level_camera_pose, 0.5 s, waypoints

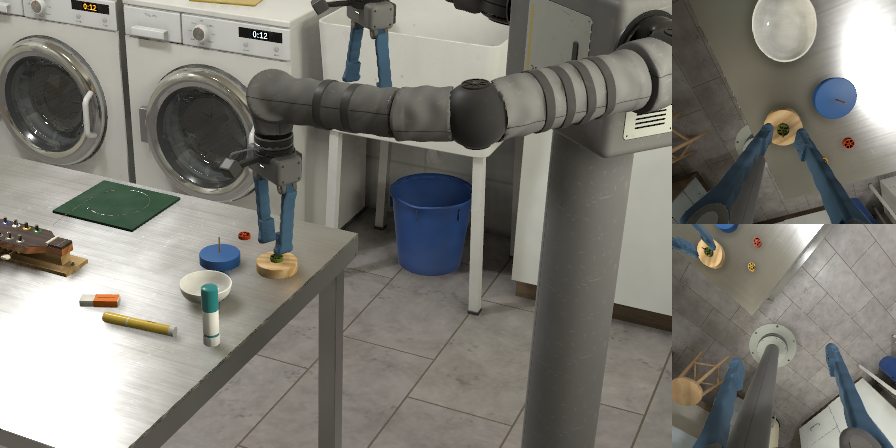R 65 659 1934, 0 100 0, -42 0 91, 124. L -93 840 1676, 0 100 0, -57 0 82, 34. Camera 1748, 0 44 90, 100 -1 0
R516665734500600500458500591124 L477710669500600500443500582034

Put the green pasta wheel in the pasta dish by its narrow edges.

L477717669500600500443500582034
